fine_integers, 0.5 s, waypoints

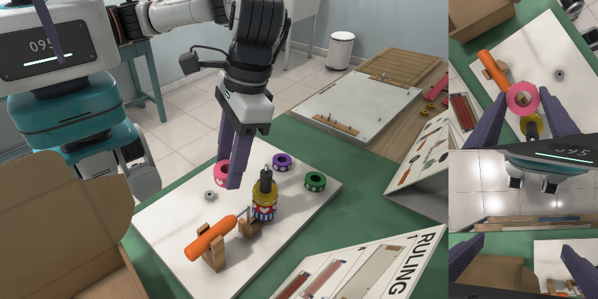R 301 -49 379, 0 0 -100, 0 100 0, 128. L 570 201 198, -5 -19 -98, -96 28 0, 54. Base. Camera 889 10 549, -67 39 -63, 54 84 -5
30102,-4870,37944,15,31415,53,12800,57044,20120,19778,17873,-23790,1859,5381,0,0,0

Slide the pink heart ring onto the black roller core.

30094,-4858,37957,13,31410,40,12800,58745,27537,21063,22239,-20090,2391,4346,1,1,0
